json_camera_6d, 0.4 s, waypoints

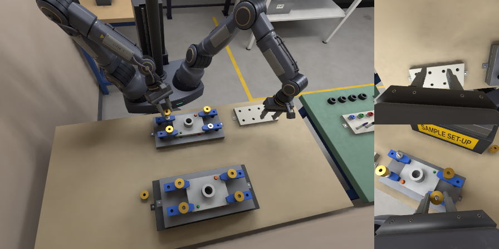R -94 -59 842, 29 78 56, -75 55 -37, 33. L 391 -38 881, -6 50 87, -100 -4 -4, 50. Base. Camera 833, 6 -50 -87
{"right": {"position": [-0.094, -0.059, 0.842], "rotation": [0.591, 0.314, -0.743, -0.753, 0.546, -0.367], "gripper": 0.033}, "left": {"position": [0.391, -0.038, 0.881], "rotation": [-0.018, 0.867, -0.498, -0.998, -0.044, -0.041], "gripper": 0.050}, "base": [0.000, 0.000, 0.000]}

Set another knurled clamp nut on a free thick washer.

{"right": {"position": [-0.095, -0.059, 0.843], "rotation": [0.590, 0.315, -0.743, -0.753, 0.547, -0.366], "gripper": 0.000}, "left": {"position": [0.391, -0.038, 0.881], "rotation": [-0.018, 0.867, -0.498, -0.998, -0.044, -0.041], "gripper": 0.050}, "base": [0.000, 0.000, 0.001]}
